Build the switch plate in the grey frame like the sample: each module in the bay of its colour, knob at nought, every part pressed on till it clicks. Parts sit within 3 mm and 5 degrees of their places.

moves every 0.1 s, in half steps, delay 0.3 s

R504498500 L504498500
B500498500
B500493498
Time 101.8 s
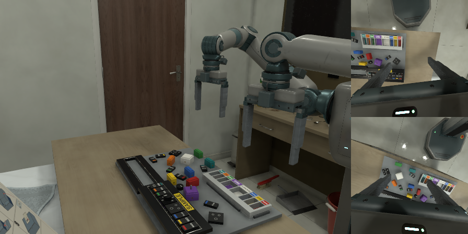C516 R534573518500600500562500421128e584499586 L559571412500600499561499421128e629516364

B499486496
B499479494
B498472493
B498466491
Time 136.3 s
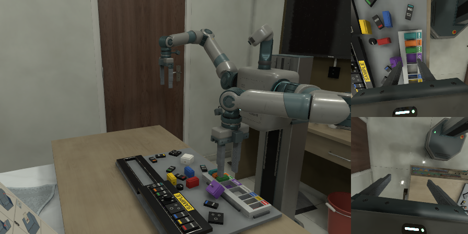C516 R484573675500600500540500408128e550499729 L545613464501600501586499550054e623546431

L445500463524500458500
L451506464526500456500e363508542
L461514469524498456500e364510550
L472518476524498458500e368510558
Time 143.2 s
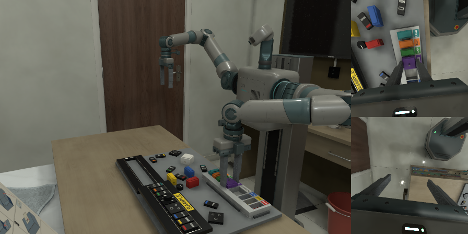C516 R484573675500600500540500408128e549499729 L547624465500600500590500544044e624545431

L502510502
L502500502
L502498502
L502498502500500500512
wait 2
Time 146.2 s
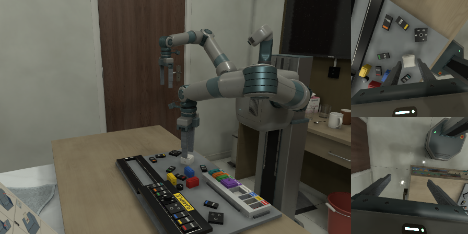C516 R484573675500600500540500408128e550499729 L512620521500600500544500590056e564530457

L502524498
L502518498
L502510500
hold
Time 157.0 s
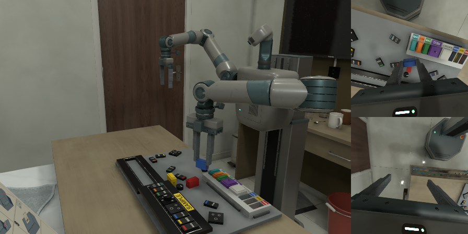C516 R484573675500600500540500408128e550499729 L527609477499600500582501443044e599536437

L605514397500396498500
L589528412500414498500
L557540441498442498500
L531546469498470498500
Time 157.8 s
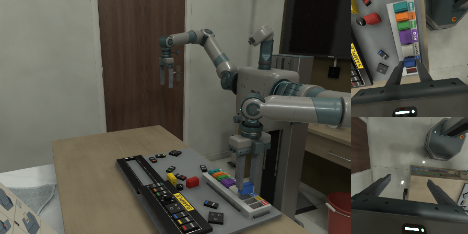C516 R484573675500600500540500408128e550499729 L557616445500600500590500543044e640547431

hold
hold
hold
L502500502
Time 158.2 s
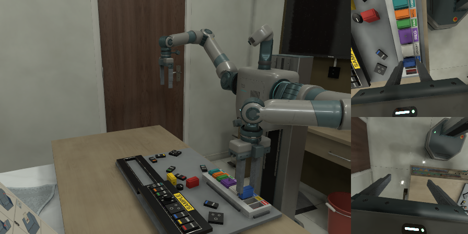C516 R484573675500600500540500408128e550499729 L557618445501600500590500544044e640548431

L502502504500500502500
L500506504
L500508504
L500510502e496494500
L502510500
L502512500
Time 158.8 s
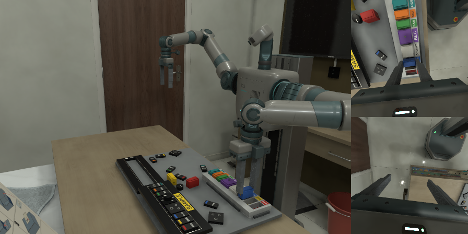C516 R484573675500600500540500408128e550499729 L557619446500600500590500544044e641549431

L502512500
L502512500
L502516500
L502518500
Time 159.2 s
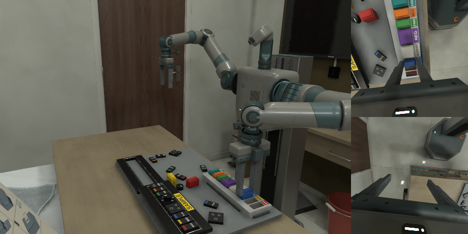C516 R484573675500600500540500408128e550499729 L557621446500600500590500544044e641548431

L502518500
L502518500
L502522500
L502526500
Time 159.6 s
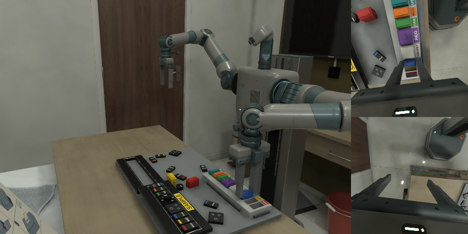C516 R484573675500600500540500408128e550499729 L557622446500600499590501544044e641549430

L502530500
L502528500
hold
hold
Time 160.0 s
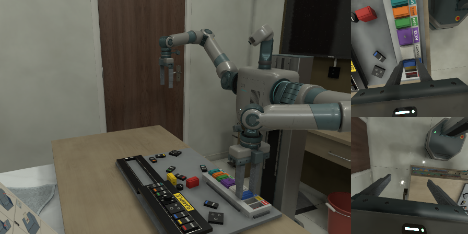C516 R484573675500600500540500408128e549499729 L557623446500600499590501544044e640549430

hold
L502512500
L502502500
L502498500
L502498500502500500512
hold
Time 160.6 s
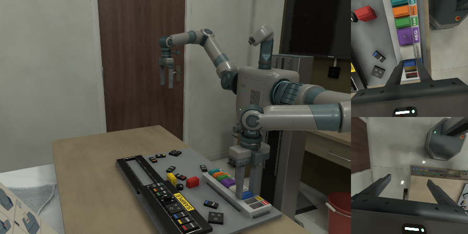C516 R484573675500600500540500408128e549499729 L557624446500600499590501544044e640549430

L502498502
hold
L502494502
L500480502
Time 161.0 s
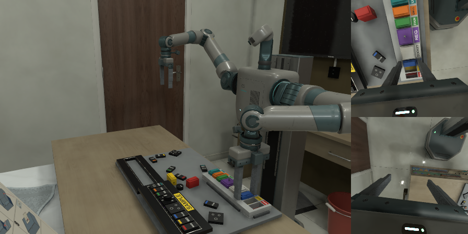C516 R484573675500600500540500408128e550499729 L557624446500600500590500544056e641550430

L494462505500496500500
L473448514500480500500
L448448527500460500500
L412462546500436500500e396452505
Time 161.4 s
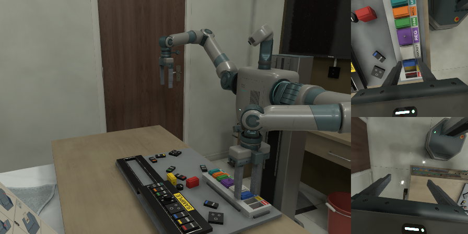C516 R484573675500600500540500408128e550499729 L557623446500600500590500544056e641549430

L383482560500418498500e363446512
L366494572500404498500
L360498574500400500500
L360500574500398502500
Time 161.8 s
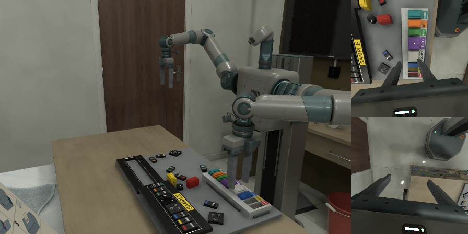C516 R484573675500600500540500408128e550499729 L549614450500600500578500562056e631544431

L360502574500398502500e348472551
L362508572500400502500
L369518568500406502500
L398528553500426502500
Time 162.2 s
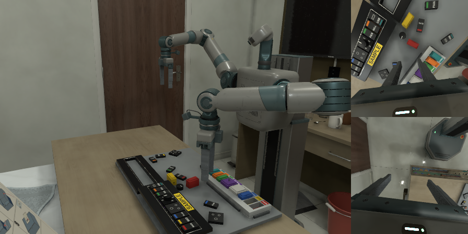C516 R484573675500600500540500408128e550499729 L524614463501600500529500596056e603536435

L431532536500448502500
L465526517500472502500
L488516505
hold
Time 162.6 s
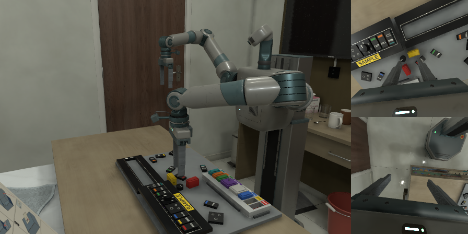C516 R484573675500600500540500408128e550499729 L500616475501600500472500596056e579534446

hold
hold
L502510500
L502520500500498500500
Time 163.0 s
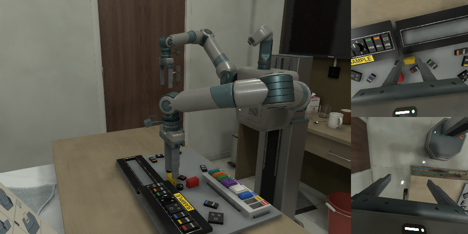C516 R484573675500600500540500408128e550499729 L495620477501600500461500592056e574535449

L502524498
L502520498
hold
L502504500
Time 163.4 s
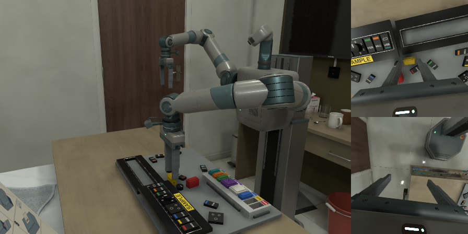C516 R484573675500600500540500408128e550499729 L495622477500600500461500592056e574536448

hold
L502498500500500502475
hold
hold
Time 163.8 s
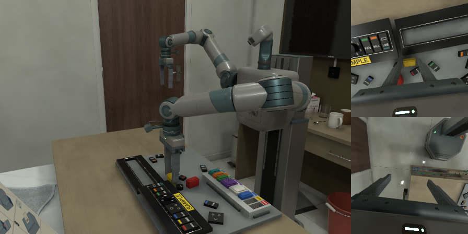C516 R484573675500600500540500408128e550499729 L495625477500600500460500592056e573538448

hold
hold
hold
L504478500
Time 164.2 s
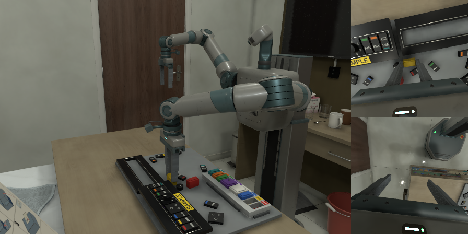C516 R484573675500600500540500408128e550499729 L495625477500600500460500592044e574538448

L508458495500504500500
L525438486498516500500e524468494
L548434474500532500500e547468482
L577448457500550500500
L601470443500566500500
L617490432500576498500
